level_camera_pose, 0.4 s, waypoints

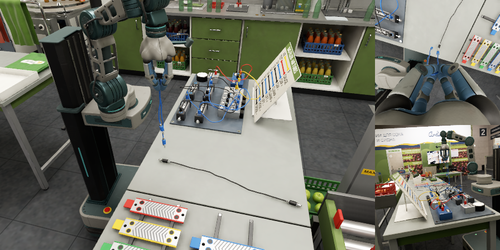R -93 394 775, 0 100 0, -66 0 -75, 0, tips 0 -9 160, 10 0 160, 0 10 161, -10 0 160. Base. Camera 1584, 0 59 81, 100 1 0
R477598444500600500434500425000t500500500i500500500m500500500r500500500 B500500500

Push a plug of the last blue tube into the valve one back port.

Rt500518489i476500485m500473483r527500484
